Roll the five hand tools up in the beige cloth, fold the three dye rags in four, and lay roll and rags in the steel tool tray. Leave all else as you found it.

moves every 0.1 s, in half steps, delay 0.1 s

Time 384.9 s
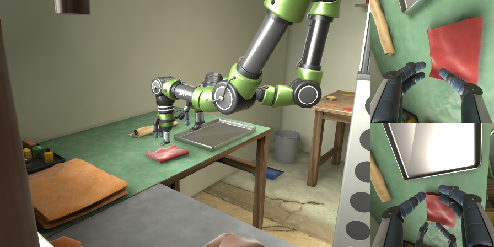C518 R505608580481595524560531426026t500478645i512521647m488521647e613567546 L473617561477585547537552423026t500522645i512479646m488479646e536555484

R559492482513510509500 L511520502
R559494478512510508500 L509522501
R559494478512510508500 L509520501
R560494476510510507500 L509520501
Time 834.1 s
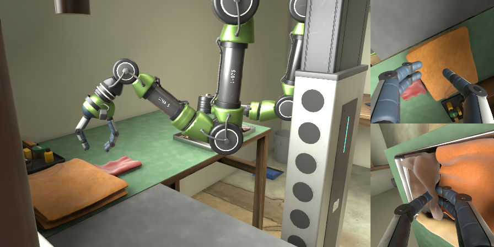C518 R550625624535583544443556440000t500494647i512510648m488510647e602584560 L433589472487599495406486470040t500529645i512472647m488472647e529584478

R501500498496500502500i500483492m500485493
R499500497494500505500t500511493i500491495m500493496
R499498497493500507500t500492497i500506498m500507498
R499496497493500507500t500482499i500517499m500517500
R501494498490500508500t500478500i500519500m500519500
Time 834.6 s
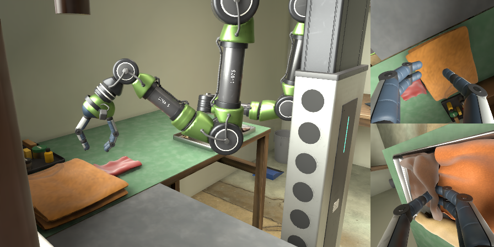C518 R550625624533585542442553438001t500493645i512510647m488511646e602584560 L433589472487599495406486470040t500529645i512472647m488472647e529584478

R501494498490500508500t500482501m500514501
R500494500490500508500t500492500i500506500m500506500
R501494498492500509500m500501500
R501494498492500509500
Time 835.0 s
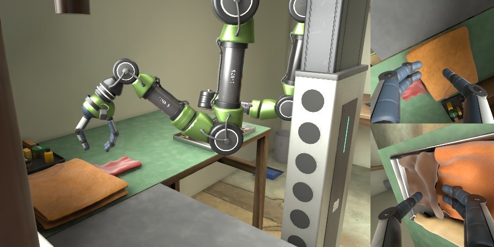C518 R550625623530588537440547435040t500471646i512528647m488528647e603584560 L433589472487599495406486470040t500529645i512472647m488472647e529584478

R501494498492500509500
R500494500492500509500
R500494500492500509500
R500494500492500509500
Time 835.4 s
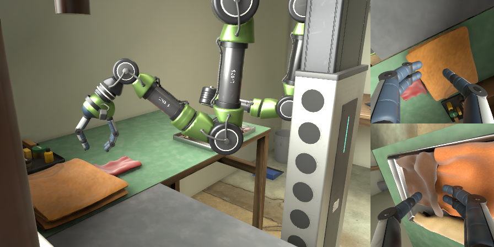C518 R549624623525591532438541433040t500471646i512528647m488528647e604584560 L433589472487599495406486470040t500529645i512472647m488472647e529584478

R503496499492500509500
R503496499494500505500
hold
hold
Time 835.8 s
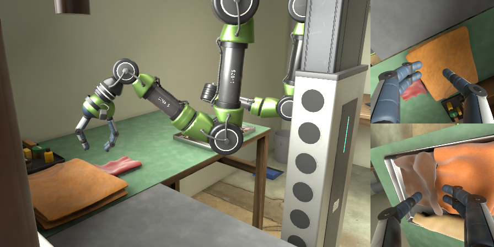C518 R549623623521594528436535432040t500471646i512528647m488528647e605584560 L433589472487599495406486470040t500529645i512472647m488472647e529584478

hold
R501496498499500502500
R499490497498500503500
R496478495494500505500
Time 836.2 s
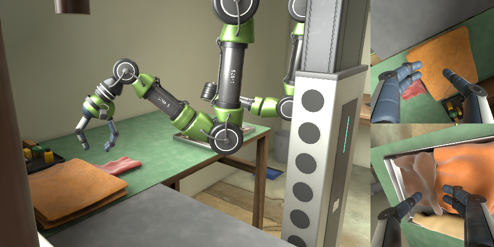C518 R549623623521594527436534431040t500471646i512528647m488528647e605584560 L433589472487599495406486470040t500529645i512472647m488472647e529584478

R494468491493498507500
R491460489492496509500
R489458488490492510500
R487456487490488510500
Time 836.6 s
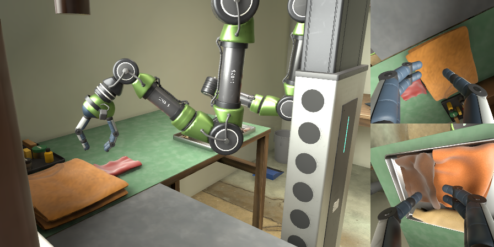C518 R548618621516596524436529429040t500471646i512528647m488528647e604584560 L433589472487599495406486470040t500529645i512472647m488472647e529584478

R487454487489484509500
R487456487492484509500
R489460488492484509500
R491468492493488507500
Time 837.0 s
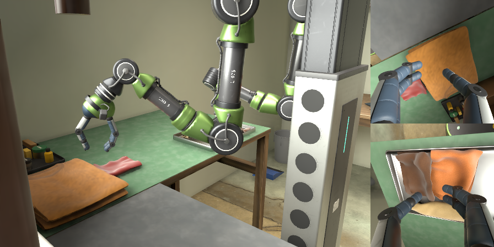C518 R545611619509598519440521423040t500471646i512528647m488528647e605584560 L433589472487599495406486470040t500529645i512472647m488472647e529584478

R495476494495490504500
hold
R499494497499498502500
R501498498
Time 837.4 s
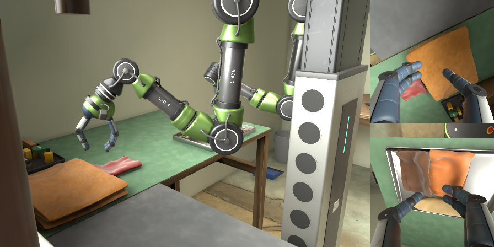C518 R544607618506598517444518419040t500471646i512528647m488528647e604584560 L433589472487599495406486470040t500529645i512472647m488472647e529584478

hold
hold
R505502503
R509504508499502502500
R515508517495504504500
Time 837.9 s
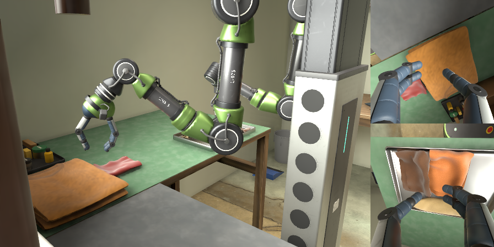C518 R544607618506598517444517419040t500471646i512528647m488528647e605584560 L433589472487599495406486470040t500529645i512472647m488472647e529584478

R522512525494508505500
R527516531491508506500
R531520533490510508500
R531520536490510508500
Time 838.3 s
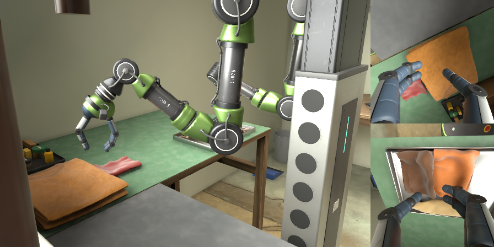C518 R547610622503599513440512421040t500471646i512528647m488528647e605584560 L433589472487599496406486470040t500529645i512472647m488472647e529584478

R531520536490510508500
R531520536490510508500
R532520534491510506500
R529524532492510504500
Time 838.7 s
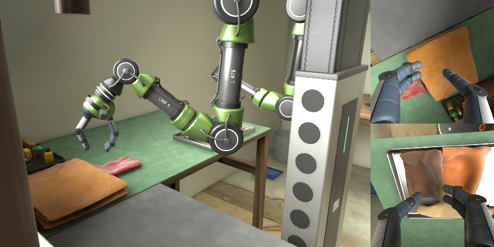C518 R552613628499600506435504424040t500471646i512528647m488528647e606584560 L433589472487599496406486470040t500529645i512472647m488472647e529584478

R525530527494508505500
R518538520
R513542513499502502500
R509544508
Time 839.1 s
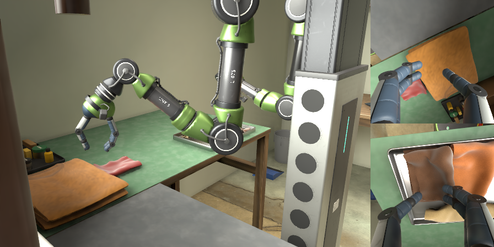C518 R556619633497600503432500426040t500471646i512528647m488528647e606584561 L433589472487599495406486470040t500529645i512472647m488472647e529584478

R507542505
R505536503
R503526502
hold
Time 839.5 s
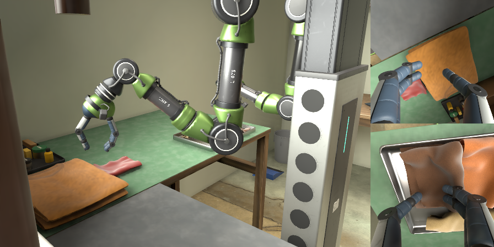C518 R556625634497600502432500427040t500471646i512528647m488528647e607584560 L433589472487599495406486470040t500529645i512472647m488472647e529584478

hold
R503500499
R503500499
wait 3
R503502499
R501504498
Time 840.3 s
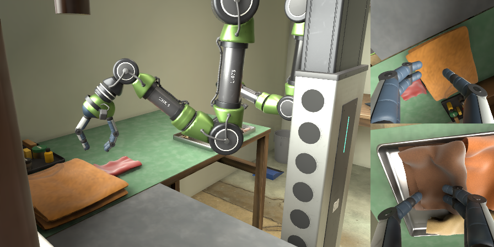C518 R557627634497600503432500426040t500471646i512528647m488528647e607584560 L433589472487599495406486470040t500529645i512472647m488472647e529584478

R501506498
R501506498
R503508499
R502508501
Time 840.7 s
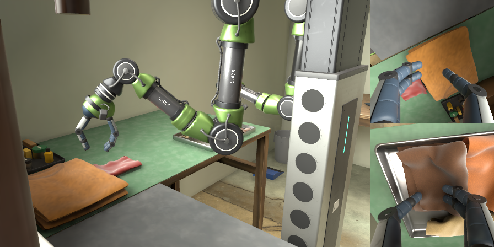C518 R557628634497600503432500427040t500471646i512528647m488528647e607584559 L433589472487599495406486470040t500529645i512472647m488472647e529584478

R502506501
R500506500
R501506498
R501506498
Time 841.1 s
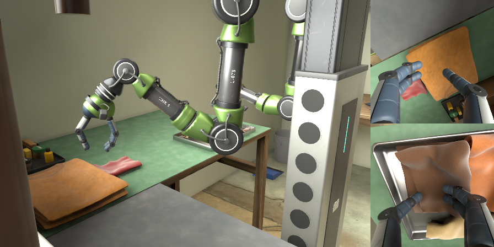C518 R557629634497600503432500427040t500471646i512528647m488528647e607584559 L433589472487599495406486470040t500529645i512472647m488472647e529584478

R501506498
R503506499
hold
R503498499
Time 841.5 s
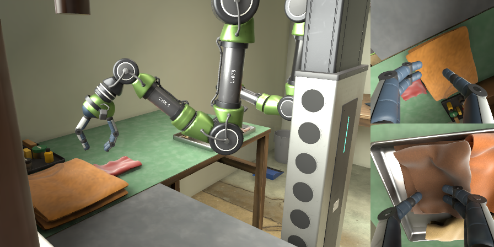C518 R557630634497600503432500426040t500471646i512528646m488528647e607584559 L433589472487599496406486470040t500529645i512472647m488472647e529584478

hold
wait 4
R502500501
R503500502
R505500503i500500501
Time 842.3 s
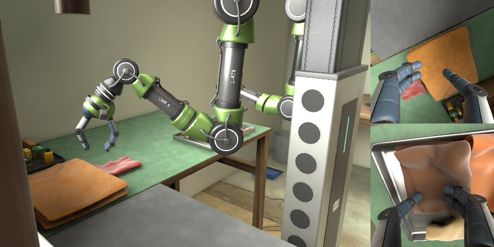C518 R557630634497600503432500426040t500471646i512528646m488528647e607584559 L433589472487599495406486470040t500529645i512472647m488472647e529584478

R508500506
R510500507
R510500510
R510500510i500499500
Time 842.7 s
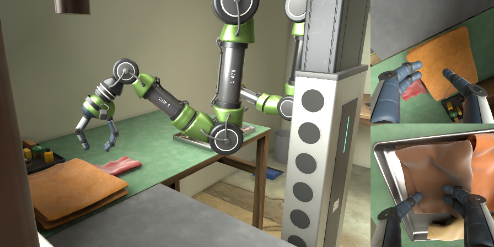C518 R557629635497600503432500426040t500471646i512528647m488528647e607584559 L433589472487599495406486470040t500529645i512472647m488472647e529584478

R510500510
R510500510
R509500508
R508500506i500499499
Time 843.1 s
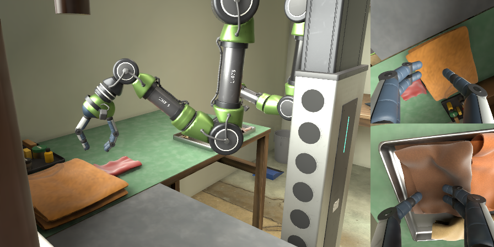C518 R559630636497600503432500427040t500471646i512528647m488528647e607584559 L433589472487599495406486470040t500529645i512472647m488472647e529584478

R505500503
hold
hold
hold
R503488499t500497500i500502500m500502500 L501498496
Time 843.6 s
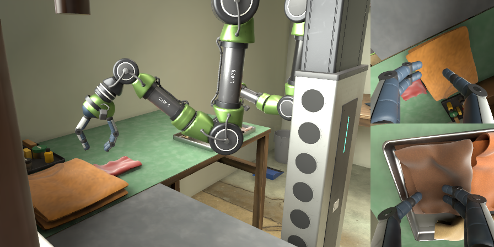C518 R560630637497600503432500427039t500471646i512527646m488528647e607584560 L433589472487599495406486470040t500529645i512472647m488472647e529584478

R501472498 L501496491
R496448492500498500500i500502500 L501492484500498500500
R485432483500494500500 L501488477500496500500
R467432463500482500500t500501500 L502486472500494500500
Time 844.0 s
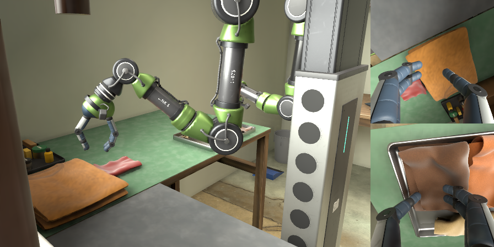C518 R560626637497600503432500426043t500469645i512529646m488529647e607584560 L433589471487599495406486469040t500529645i512472647m488472647e528584478

R451440444502472501500t500501500 L503486471500494500500
R438450431503464499500 L503486471500492500500
R433456425503460499500 L504486473500492500500
R431458424503458499500 L504484473500492500500
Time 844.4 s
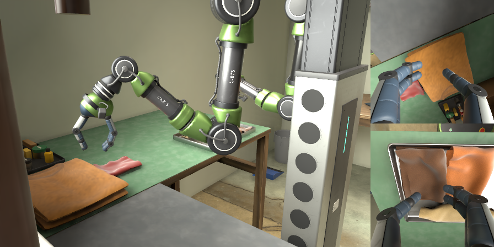C518 R552616630497600504443501418043t500469646i512529646m488530647e607584559 L433586466487599495407486466040t500529645i512472647m488472647e527584478

R431458421502458501500 L504486473500494500500
R431460421502458501500 L504486473500494500500
R428462421502460501500 L504486473500494500500
R425470422502460501500 L503488478500494500500
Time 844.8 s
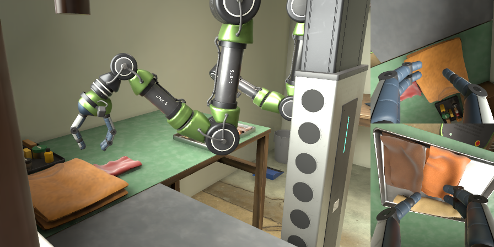C518 R541609617497600505464503407043t500469646i512530646m488530647e607584559 L433584462487599495408486462040t500529645i512472647m488472647e525584477

R423480421500462500500 L504488481500494500500
R420490418499462502500 L504490483
R420494418499462502500 L504490483499496502500
R419494417499462502500 L503492485500496500500
